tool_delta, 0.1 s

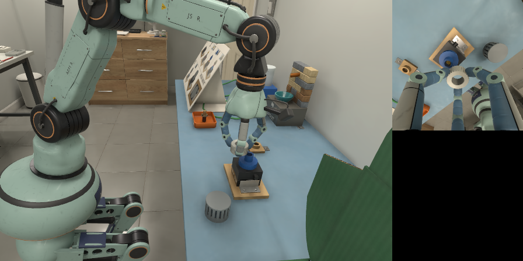R 120 312 471, -1 100 -1, -95 -1 -32, 34, tips 0 -25 146, 22 13 147, -21 13 147. Base. Camera 431, 2 50 86, 100 -4 0

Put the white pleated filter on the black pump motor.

R506477501501500500485t500516493i480488490m519488490 B500500500
